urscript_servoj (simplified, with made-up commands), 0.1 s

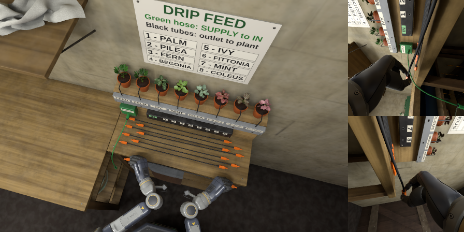R joints 30 11 -56 91 -72 -71 32, 530 -280 815, 23 -84 -49, 89 -3 46, 2, tips 15 34 124, 17 57 126, 6 45 63, -10 42 56, -22 42 51. L joints 12 17 -53 86 -70 -85 36, 529 208 816, 24 83 -49, -88 -2 -47, 2, tips 15 -35 124, 16 -59 126, 7 -44 65, -10 -41 58, -21 -41 53. Torso joints 498. Base. Camera 345 -47 1985, 36 9 -93, 25 -97 1
right: servoj([0.5274, 0.1862, -0.9779, 1.5895, -1.2511, -1.2408, 0.5672])
right: rq_move(251)
right: set_thumb([0.015, 0.034, 0.124])
right: set_index([0.017, 0.057, 0.126])
right: set_middle([0.006, 0.045, 0.063])
right: set_ring([-0.010, 0.042, 0.056])
right: set_little([-0.022, 0.042, 0.051])
left: servoj([0.2011, 0.2928, -0.9183, 1.4931, -1.2184, -1.4840, 0.6345])
left: rq_move(251)
left: set_thumb([0.015, -0.035, 0.124])
left: set_index([0.016, -0.059, 0.126])
left: set_middle([0.007, -0.044, 0.065])
left: set_ring([-0.010, -0.041, 0.058])
left: set_little([-0.021, -0.041, 0.053])
set_torso([0.498])
set_base([0.000, 0.000, 0.0000])

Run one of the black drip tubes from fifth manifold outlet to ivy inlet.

right: servoj([0.5466, 0.1619, -0.9800, 1.6186, -1.2542, -1.2091, 0.5348])
right: rq_move(254)
right: set_thumb([0.018, 0.050, 0.119])
right: set_index([0.019, 0.041, 0.120])
right: set_ring([-0.011, 0.044, 0.055])
left: servoj([0.2175, 0.2745, -0.9230, 1.5291, -1.2205, -1.4620, 0.5997])
left: rq_move(254)
left: set_thumb([0.016, -0.042, 0.122])
left: set_index([0.016, -0.053, 0.123])
left: set_middle([0.006, -0.044, 0.064])
left: set_ring([-0.010, -0.042, 0.057])
set_base([0.000, 0.000, -0.0002])
